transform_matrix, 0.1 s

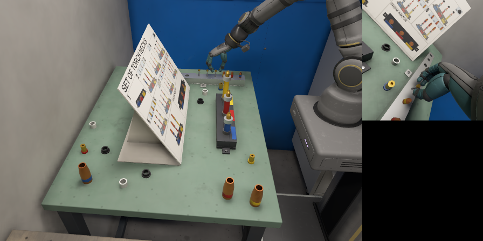R 446 -268 66, -1 0 -100, 100 -1 -1, 18, tips 13 24 104, 20 54 105, 5 54 105. Base. Camera 514 737 627, 6 -76 -64, -100 -7 0
matrix: 0.014 1.000 -0.009 0.446 1.000 -0.014 -0.002 -0.268 -0.002 -0.009 -1.000 0.066; gripper: 0.018; thumb: 0.013 0.024 0.104; index: 0.020 0.054 0.105; middle: 0.005 0.054 0.105
base: 0.000 0.000 0.000

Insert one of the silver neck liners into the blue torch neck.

matrix: 0.014 1.000 -0.008 0.446 1.000 -0.014 -0.003 -0.268 -0.003 -0.008 -1.000 0.063
